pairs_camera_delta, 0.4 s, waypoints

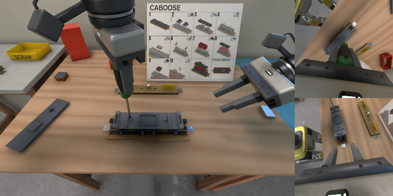R 201 6 337, -71 45 54, 5 -74 67, 43. L -51 -35 274, 0 66 75, -51 -64 57, 32. Base. Head 0 48. Camera 386, 0 -67 -74

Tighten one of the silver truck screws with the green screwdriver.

R: position x=+0 y=-1 z=+0 | L: position x=+0 y=-1 z=-1 rotation rx=-0.1 ry=-26.0 rz=-28.7 grip=-10 | base forward=-1 left=+0 turn_left=+0.0 | head pan=-0.4 tilt=-0.8
